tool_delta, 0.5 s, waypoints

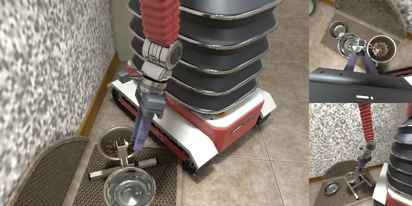R -53 537 449, -26 92 -29, -25 22 94, 31. Camera 819, 0 65 76, 100 1 0

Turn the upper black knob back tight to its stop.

R502499500538501515469
